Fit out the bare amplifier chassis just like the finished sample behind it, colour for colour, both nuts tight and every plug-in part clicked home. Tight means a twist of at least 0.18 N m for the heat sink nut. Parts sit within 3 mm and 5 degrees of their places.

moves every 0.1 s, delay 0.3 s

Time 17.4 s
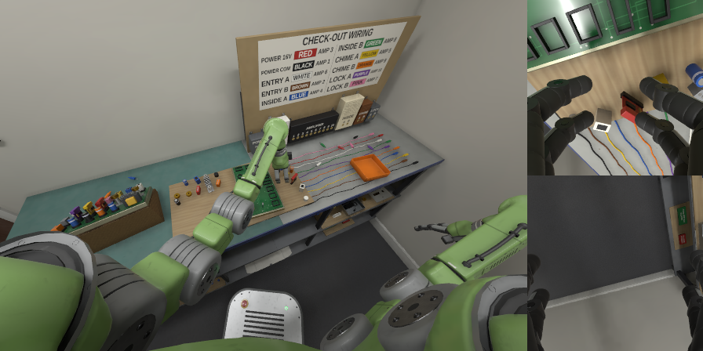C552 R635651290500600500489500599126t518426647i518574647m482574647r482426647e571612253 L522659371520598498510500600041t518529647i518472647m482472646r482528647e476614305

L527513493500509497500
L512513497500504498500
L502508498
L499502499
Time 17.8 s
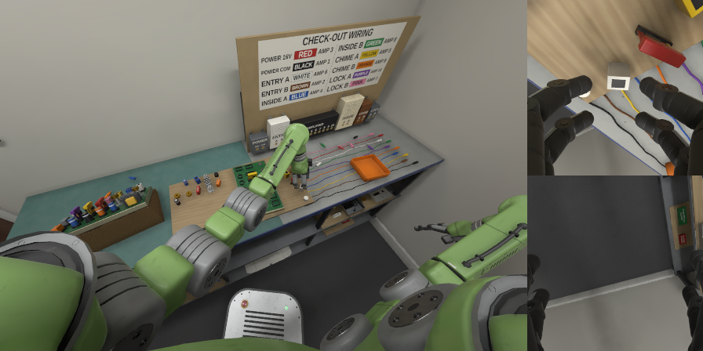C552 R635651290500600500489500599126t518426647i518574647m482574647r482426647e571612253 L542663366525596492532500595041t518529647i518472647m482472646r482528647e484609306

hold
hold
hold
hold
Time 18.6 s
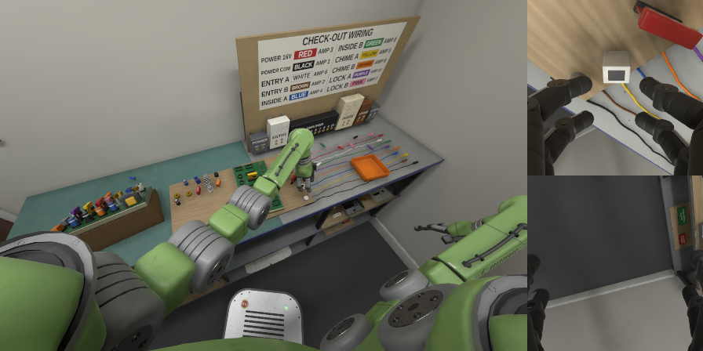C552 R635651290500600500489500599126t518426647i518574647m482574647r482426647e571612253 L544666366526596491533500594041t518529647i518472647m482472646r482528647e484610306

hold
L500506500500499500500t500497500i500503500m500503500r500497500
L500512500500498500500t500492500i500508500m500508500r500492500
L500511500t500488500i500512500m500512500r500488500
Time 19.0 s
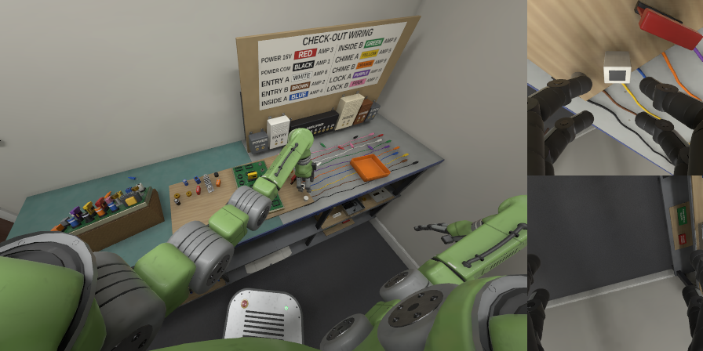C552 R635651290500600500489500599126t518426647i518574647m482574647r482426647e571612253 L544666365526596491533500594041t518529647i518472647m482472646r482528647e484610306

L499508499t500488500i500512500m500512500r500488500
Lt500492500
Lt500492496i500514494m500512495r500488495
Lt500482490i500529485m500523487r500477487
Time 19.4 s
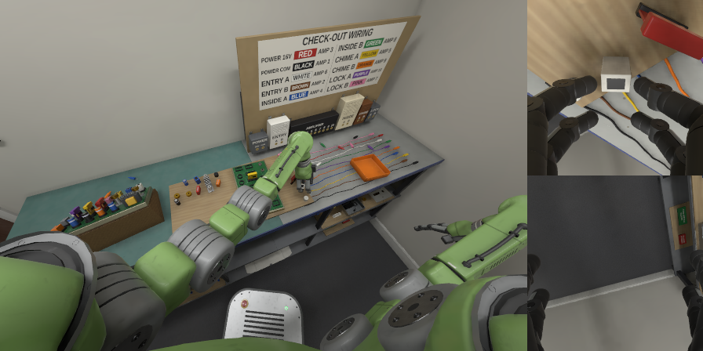C552 R635651290500600500489500599126t518426647i518574647m482574647r482426647e571612253 L544670366526596491532500595024t518519647i518480647m482480647r482520647e485610306

Lt500474486i500538478m500530481r500470481
Li500535480m500522486r500478486
L498499499499498500500t500473487i500537480m500522487r500477487
L494494496499490500500
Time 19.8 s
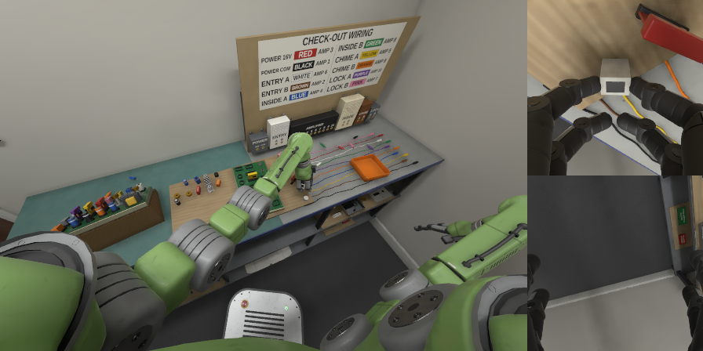C552 R635651290500600500489500599126t518426647i518574647m482574647r482426647e571612254 L544671366526596492531500595020t518518646i518482646m482494641r482505641e485610306

L488488494500479500500
L481486491501466500500
L476486489500457500500
L474489488500453499500e484525472
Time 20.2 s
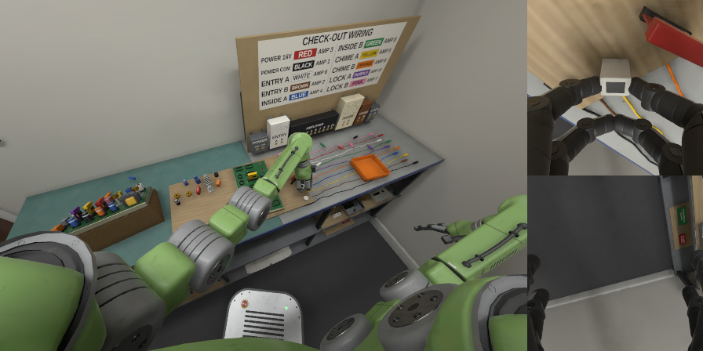C552 R635651289500600500489500599126t518426647i518574647m482574647r482426647e571612253 L542669365527596494521501598019t518517646i518482646m482495641r482505641e482615303

L473491488500452500500e486522475
L472492488499452500500
L472492488499452500500
L471494487499453500500
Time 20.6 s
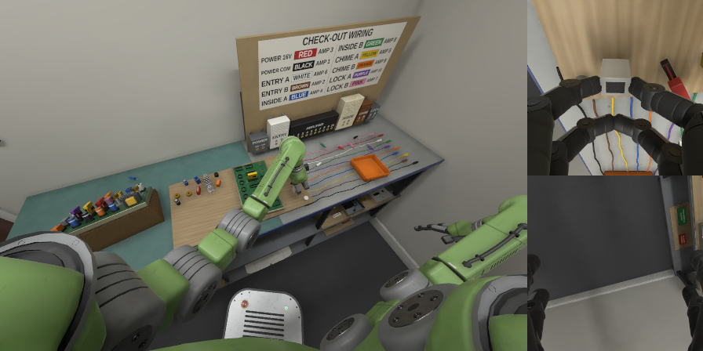C552 R635651290500600500489500599126t518426647i518574647m482574647r482426647e572612254 L532664361525596512458500591019t518517646i518482646m482494641r482504642e475626291

L470495486499452500500
L470496485500452501500
L471497484500454501500
L476501487500462500500
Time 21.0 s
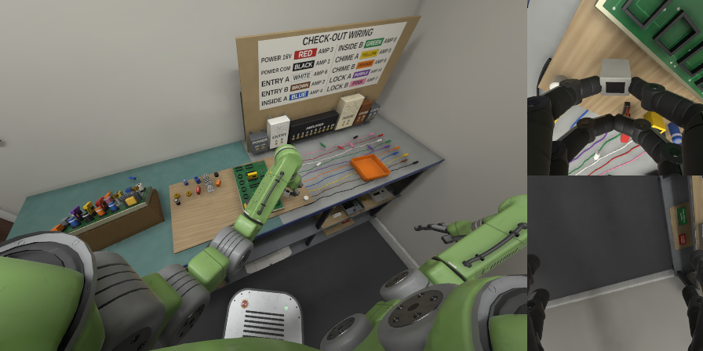C552 R635651290500600500489500599126t518426647i518574647m482574647r482426647e571612254 L520661356512596525408501540019t518517646i518482646m482494641r482504642e470630281

L482504490499472500500
L490504495499485501500
L496501498
hold
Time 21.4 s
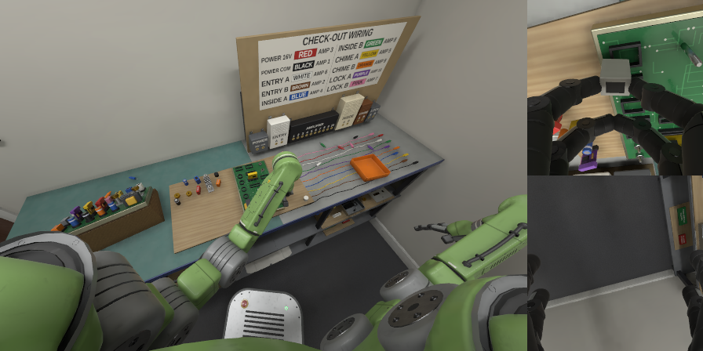C552 R636651290500600500489500599126t518426647i518574647m482574647r482426647e572612254 L508661351495596527402501479019t518517646i518482646m482494641r482504642e468629277

hold
Lt500472486i500539478m500524486r500476485
L500499499i500539477m500525485r500476484
L500499499500499500500
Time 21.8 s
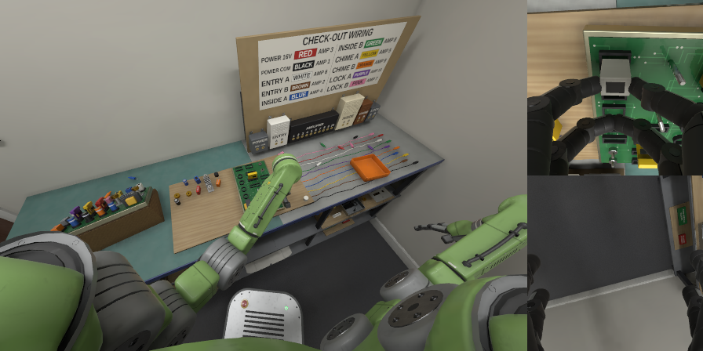C552 R635651290500600500489500599126t518426647i518574647m482574647r482426647e572612254 L507662350492596526404500471019t518517646i518482646m482494641r482504642e468629276

L499501499
L499502499
L499505499
L499507499
L499508499
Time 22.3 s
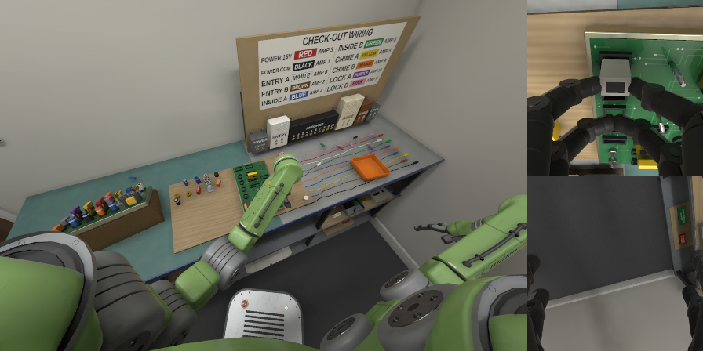C552 R635651290500600500489500599126t518426647i518574647m482574647r482426647e571612254 L507663350492596526405500470019t518517646i518482646m482495641r482504642e468629276

L499510499
L499512499
L499512499
L499511500
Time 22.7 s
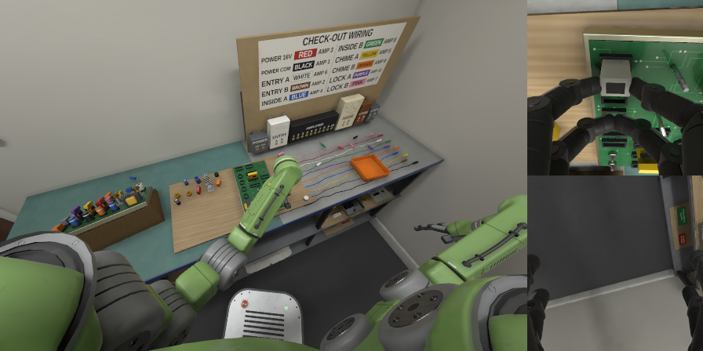C552 R636651290500600500489500599126t518426647i518574647m482574647r482426647e572612254 L507664351492596526405500470019t518517646i518482646m482495641r482504642e468630277

L499511499
hold
hold
hold
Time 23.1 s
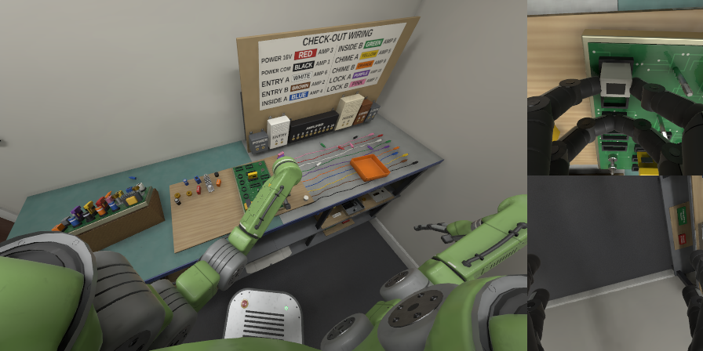C552 R636651290500600500489500599126t518426647i518574647m482574647r482426647e572612255 L507666351492596526405500470019t518517646i518483645m482495641r482504642e468630277

L499502500t500485494i500522491m500513493r500487493
L499503499t500499500i500501500m500501500r500499500
L499503499t500501500i500499500m500499500r500501500
L499501498t500501500m500499500r500501500
Lt500501500i500499500m500499500r500501500
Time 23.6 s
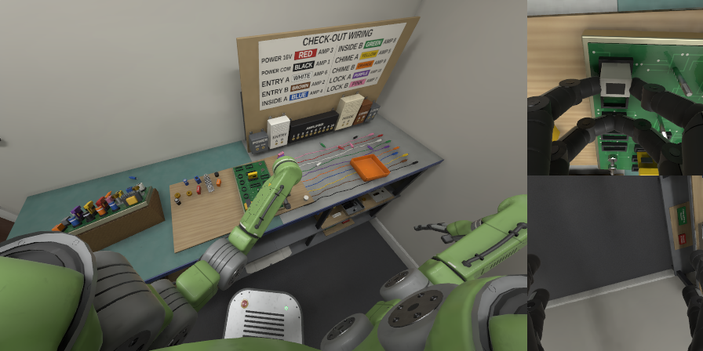C552 R636651290500600500489500599126t518426647i518574647m482574647r482426647e572612254 L507665351492596526404500470020t518518646i518482646m482494642r482505642e468630277

L499498499t500502500i500498500m500498500r500502500
L499492499t500506500i500495500m500489502r500511502
L497485500i500494500m500487503r500514503
L486484502499496499500t500503500i500497500m500488503r500513503
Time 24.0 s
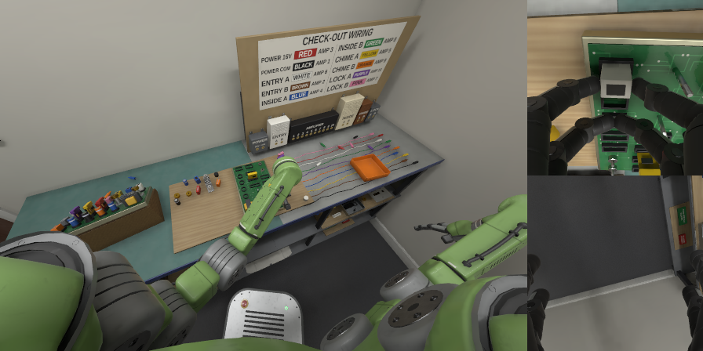C552 R635651290500600500489500599126t518426647i518574647m482574647r482426647e572612254 L507666350492596526405500470025t518520646i518480646m482492642r482507643e467630276

L472486506499492499500t500499500m500492502r500509502
L456491510498487499500
L444495513497483499500i500501501m500497501r500503501
L439499515497482499500
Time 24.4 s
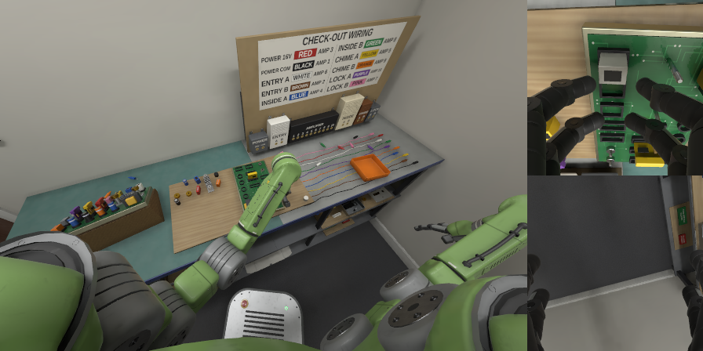C552 R635651290500600500489500599126t518426647i518574647m482574647r482426647e571612254 L503660351492596525406500466035t518526646i518475646m482480645r482520645e466628277

L439502514498482499500
L440503514498482499500
L440505513498482499500e483500510
L439505513499481499500e482500512
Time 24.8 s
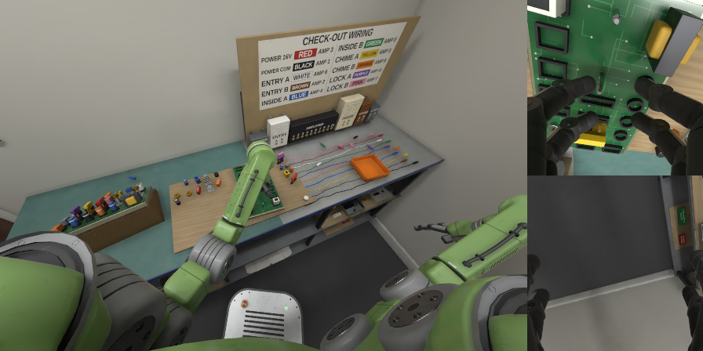C552 R636651290500600500489500599126t518426647i518574647m482574647r482426647e572612254 L479659357488598518417500444033t518524646i518475647m482476646r482524647e458626279

Re500499500 L439504513499481498500e482499515
L440504513498482498500
L440504513499482498500
L440504513499482498500
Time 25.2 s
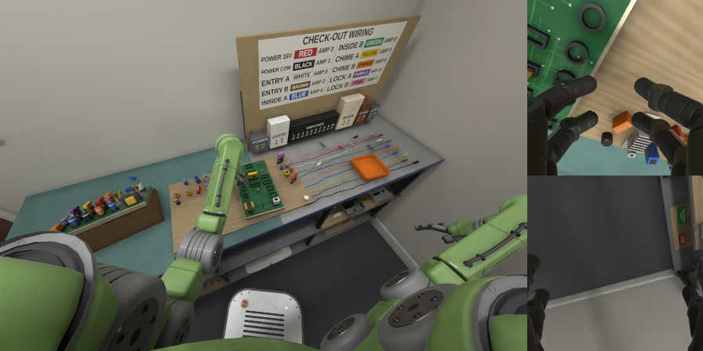C552 R636650290500600500489500599126t518426647i518574647m482574647r482426647e572612254 L453660363487598512436500423032t518524646i518476647m482476646r482524647e450625285

L440504513499482499500
L440504513500482499500
L441503513500482498500
L444504512500483498500
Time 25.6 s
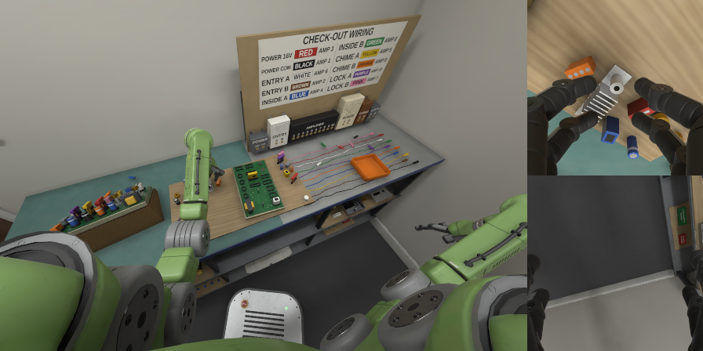C552 R636650290500600500489500599126t518426647i518574647m482574647r482426647e572611254 L427662369488599505460500409032t518524646i518476647m482476646r482524647e440621293

L450504510501485499500
L467505506501490499500
L485504503501496500500
L496502501501499501500
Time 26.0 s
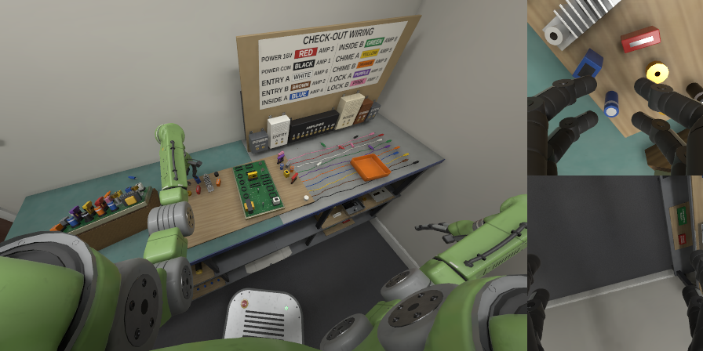C552 R636650290500600500489500599126t518426647i518574647m482574647r482426647e572611253 L402665374491600500485499401032t518524646i518476647m482476646r482524647e428614302

hold
hold
L501500499
hold
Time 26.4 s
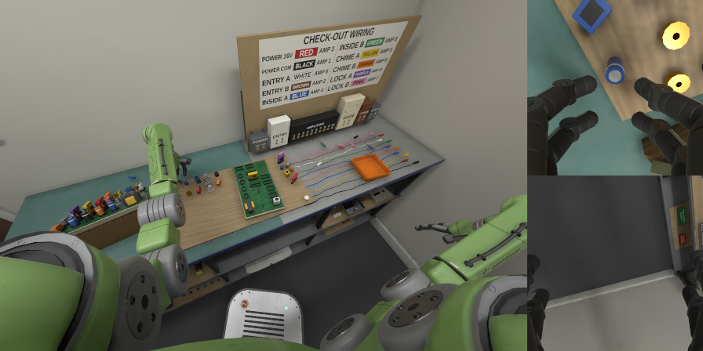C552 R636650290500600500489500599126t518426647i518574647m482574647r482426647e572611253 L395666376492600500492500400032t518524646i518476647m482476646r482524647e426613303

hold
hold
hold
L501500499
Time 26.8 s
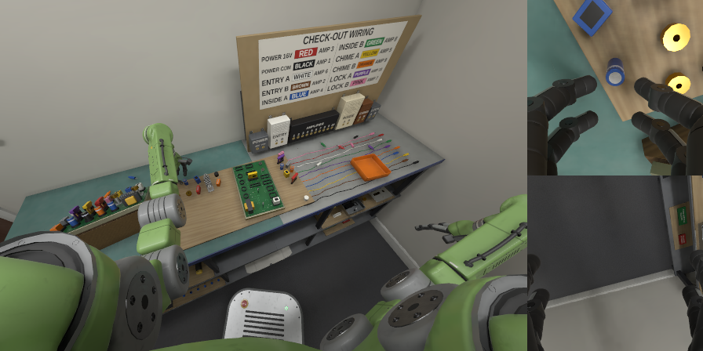C552 R636650290500600500489500599126t518426647i518574647m482574647r482426647e572611253 L395666376491600501492500400032t518524646i518476647m482476646r482524647e426614303

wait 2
L499499499
L500502499t501495500i500506500m500505500r500494500
L501506499t501489500i500512500m500511500r500489500
L501508499t500489500i500513500m500512500r500488500
L500507499t500497499i500506498m500505498r500495498
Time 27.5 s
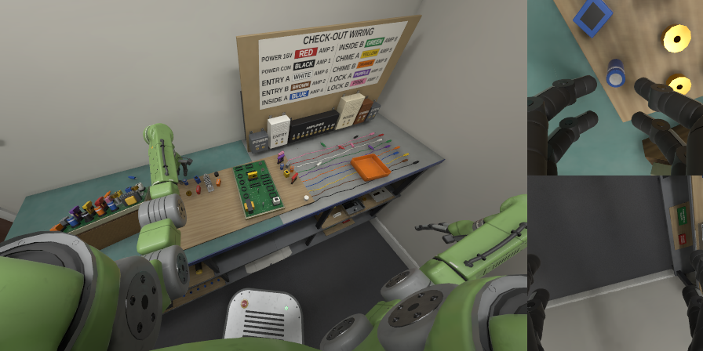C552 R636650290500600500489500599126t518426647i518574647m482574647r482426647e572611253 L395667376491600501492500400032t518524646i518476647m482476646r482524647e426614303

L500504499t500490495i500517492m500516493r500484493
Lt500480490i500530483m500527485r500473485
Lt500474486i500535479m500531481r500468481
Lt500475487m500524485r500475485
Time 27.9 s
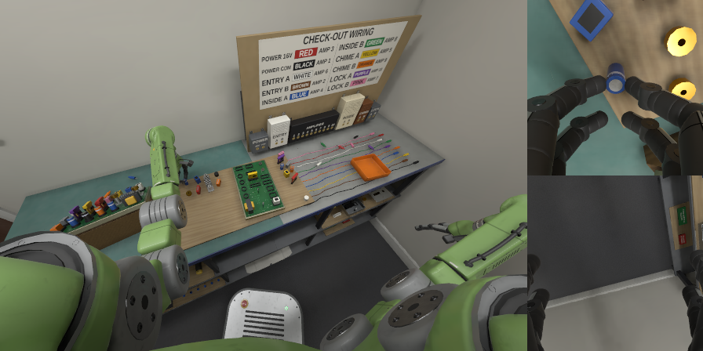C552 R636650290500600500489500599126t518426647i518574647m482574647r482426647e572611254 L396670376491600501492500400015t518516646i518485647m482487645r482513646e426615303

Lt500475487m500525485r500475485
Lt500477488
L500492499i500533480
L500481499
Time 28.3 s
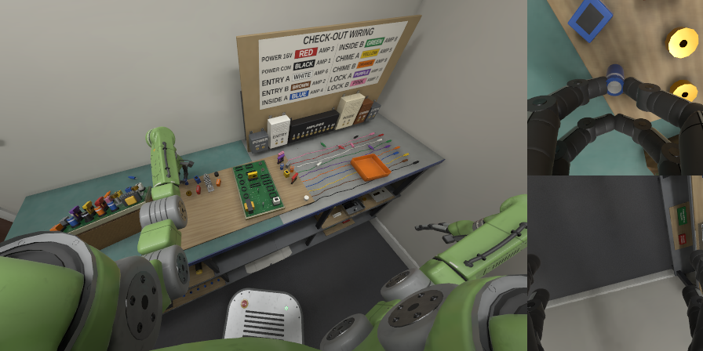C552 R636650290500600500489500599126t518426647i518574647m482574647r482426647e572611253 L396670376491600501492500400008t519512645i518489645m482495642r482505642e427615303

L506474500500499500500
L519474501
L535480503500498500500
L549490504500497500500
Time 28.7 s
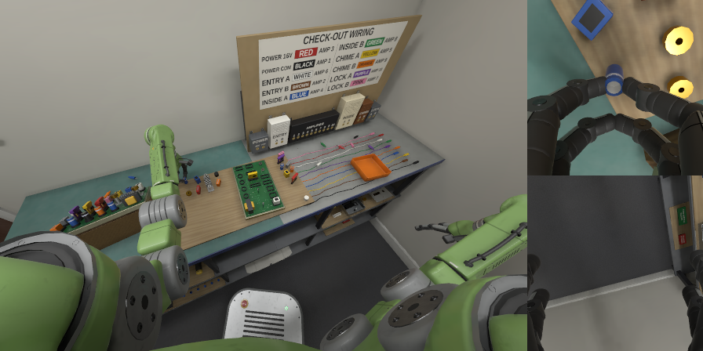C552 R636650290500600500489500599126t518426647i518574647m482574647r482426647e572611253 L396665376491600501492500400008t519512645i518488645m482495642r482505642e427613303

L557498505500497500500
L560502506499497500500
L560503506499497499500
L559502506500497499500
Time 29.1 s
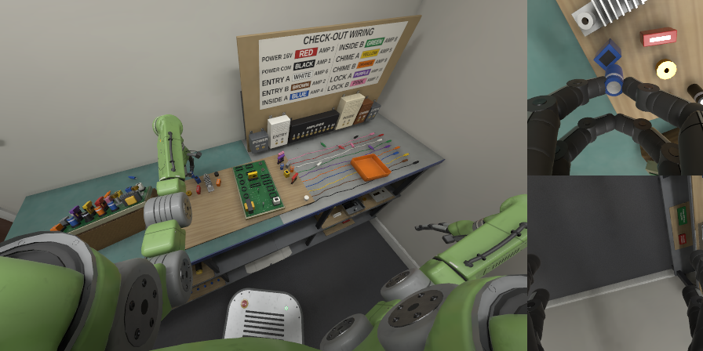C552 R636650290500600500489500599126t518426647i518574647m482574647r482426647e572611254 L413658378491600501495501400008t519512645i518488645m482495642r482505642e436611303

L559500506500497499500
L559498505500497499500
L552500504500497499500
L539505503
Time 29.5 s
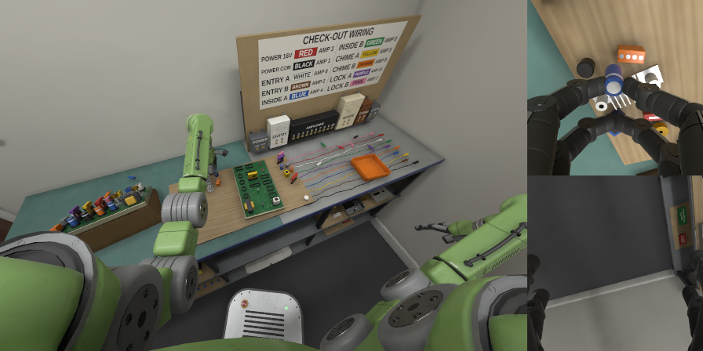C552 R636650290500600500489500599126t518426647i518574647m482574647r482426647e572611253 L440660381491600500500500400008t519512645i518488645m482495642r482505642e447608305

L523507502501499500500
L509504500
hold
L498499499500500499500
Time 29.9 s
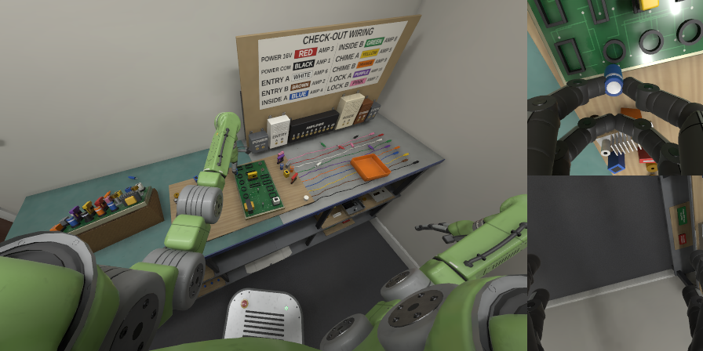C552 R636650290500600500489500599126t518426647i518574647m482574647r482426647e571611253 L460661383491600499503499400008t519512645i518488645m482495642r482505642e455606307

hold
hold
hold
L500501498497500499500
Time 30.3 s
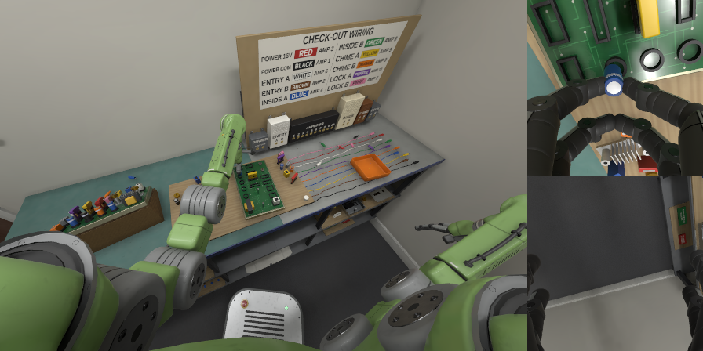C552 R636650290500600500489500599126t518426647i518574647m482574647r482426647e572611253 L461661383491600500504500400008t519512645i518488645m482495642r482505642e455606307

L499501498494500499500
L499500498496500499500
hold
R499499499
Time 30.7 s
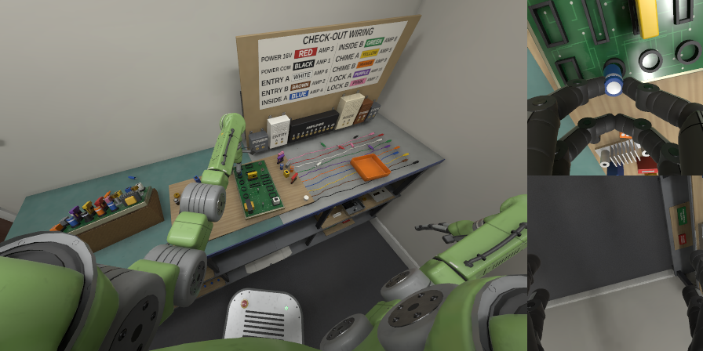C552 R636650290500600500489500599126t518426647i518574647m482574647r482426647e572611254 L461662383492600495504495400008t519512645i518488645m482495642r482505642e455604310

L499499499
hold
Lt500477487i500535478m500526483r500474483
L498500499498500500500t500476487i500536477m500527483r500473482
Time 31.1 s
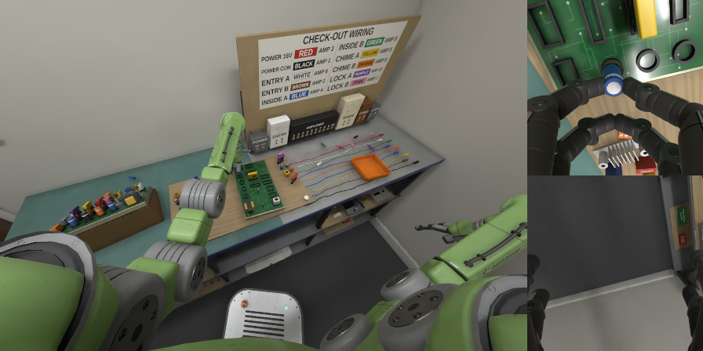C552 R636650290500600500489500599126t518426647i518574647m482574647r482426647e572611253 L462662383492600494504494400008t519512645i518488645m482495642r482505642e455603310

L498500499497500500500
L499501499
L499503498
L499505498
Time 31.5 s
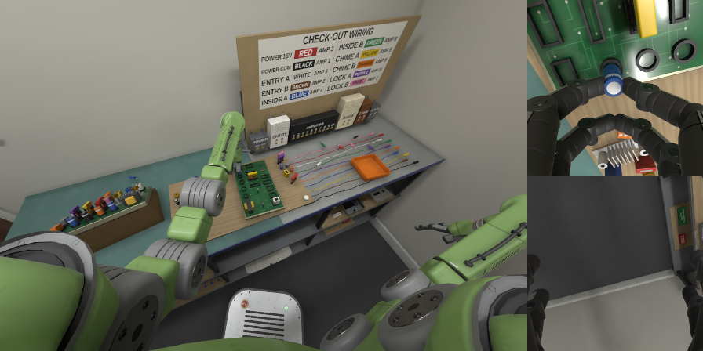C552 R636650290500600500489500599126t518426647i518574647m482574647r482426647e572611253 L461662383492599492504492400008t519512644i518488645m482495642r482505642e455602311

L499507499
L499509499
L499510499
L499513498
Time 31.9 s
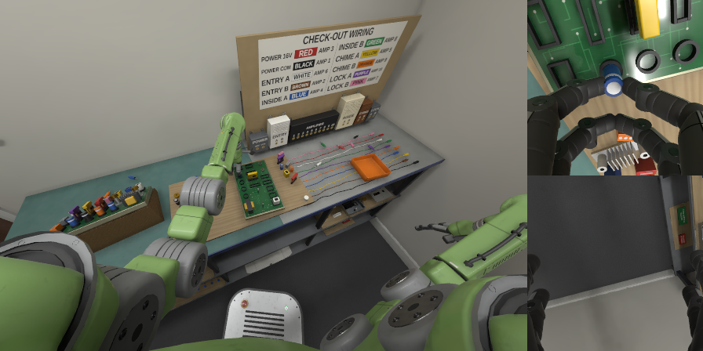C552 R636650290500600500489500599126t518426647i518574647m482574647r482426647e572611253 L461664382492599491504492400008t519512644i518488646m482495642r482505642e455603311

L498515498
L498515499
L498515499
hold
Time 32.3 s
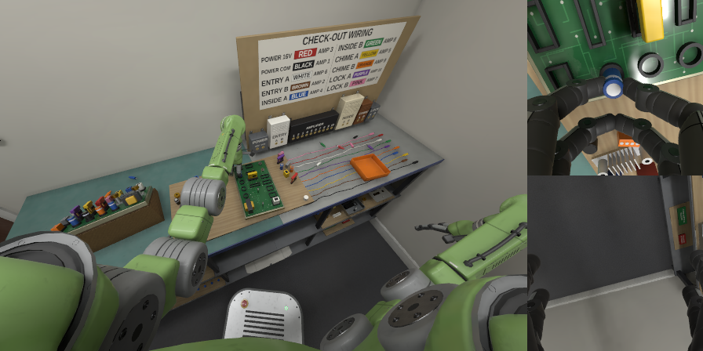C552 R636650290500600500489500599126t518426647i518574647m482574647r482426647e572612255 L461666384493599493504493400007t518511644i518488645m482495642r482505642e455604313

L499515498
hold
hold
L499500499503500502500t500487494i500521490m500515492r500485492
L499499497507500502500t500499500i500501500m500501500r500499500
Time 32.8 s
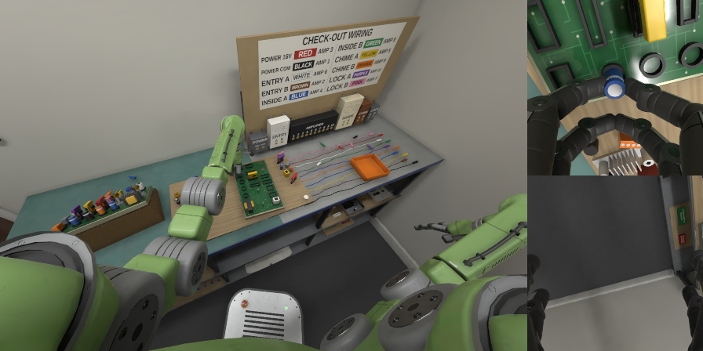C552 R636650291500600500489500599126t518426647i518574647m482574647r482426647e572612255 L461666384493600493504493400008t518512644i518488645m482495642r482505642e455604313

L499499497t500501500i500500499m500499500r500501500
L499498496502499501500t500501500m500499500r500501500
L499498497t500501499i500500499m500499499r500501499
L498497498t500502500i500500499m500498500r500502500
